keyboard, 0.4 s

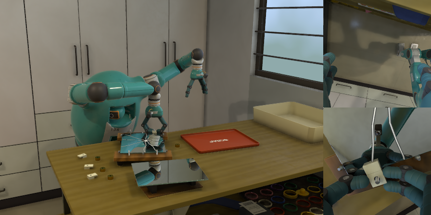R -37 592 1731, 1 100 -1, -97 1 26, 18, tips 0 -19 127, 12 16 129, -12 17 130. L 210 469 2117, 0 100 1, -79 0 -61, 126, tips 0 75 145, 12 -74 147, -12 -74 147. Base. Camera 640, 0 26 97, 100 0 0

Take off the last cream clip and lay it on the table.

R> r5 x18 thumb 0 8 -5 index 0 -8 -4 middle 0 -5 -2
